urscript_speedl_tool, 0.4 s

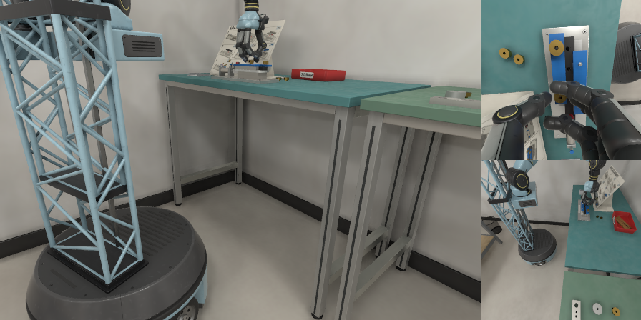R 46 1 1299, 0 100 -1, -84 0 -55, 32, tips 0 -29 176, 30 -9 161, 0 27 178, -30 -18 150. Base. Camera 951, 0 35 94, 100 -1 0

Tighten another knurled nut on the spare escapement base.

speedl(in_tool([0.001, -0.001, -0.006, 0.01, 0.00, -1.69]), a=5)
rq_move(201)
set_thumb([0.000, 0.000, 0.000])
set_index([0.000, 0.000, 0.000])
set_middle([0.000, 0.000, 0.000])
set_ring([0.000, 0.000, 0.000])
set_base([0.000, 0.000, 0.000])
